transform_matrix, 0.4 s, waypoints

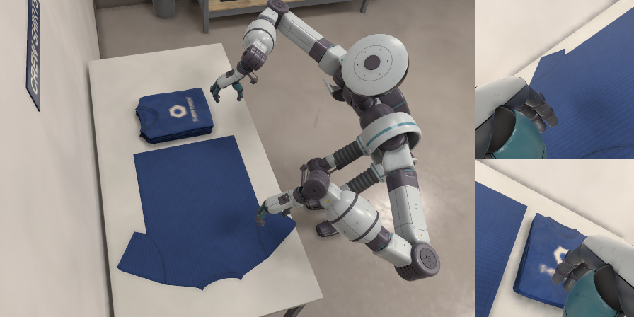R 663 -259 210, -8 -1 -100, 96 -27 -8, 78, tips 21 9 153, 30 108 155, 6 107 154. L 638 349 172, 1 1 -100, -100 1 -1, 72, tips 22 -14 154, 30 -106 155, 6 -108 154. Base. Camera 1028 937 1509, -20 -54 -82, -96 27 6
right matrix: 0.267 0.960 -0.082 0.663 0.963 -0.268 -0.006 -0.259 -0.028 -0.078 -0.997 0.210; gripper: 0.078; thumb: 0.021 0.009 0.153; index: 0.030 0.108 0.155; middle: 0.006 0.107 0.154
left matrix: -0.008 -1.000 0.006 0.638 -1.000 0.008 0.008 0.349 -0.008 -0.006 -1.000 0.172; gripper: 0.072; thumb: 0.022 -0.014 0.154; index: 0.030 -0.106 0.155; middle: 0.006 -0.108 0.154
base: 0.000 0.000 0.000

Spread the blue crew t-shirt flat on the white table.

right matrix: 0.157 0.987 -0.044 0.663 0.988 -0.157 -0.004 -0.218 -0.011 -0.043 -0.999 0.156; gripper: 0.067; thumb: 0.022 0.015 0.153; index: 0.030 0.102 0.155; middle: 0.006 0.103 0.155
left matrix: -0.008 -1.000 0.002 0.598 -1.000 0.008 -0.001 0.345 0.001 -0.002 -1.000 0.137; gripper: 0.065; thumb: 0.021 -0.016 0.153; index: 0.030 -0.101 0.155; middle: 0.006 -0.100 0.154
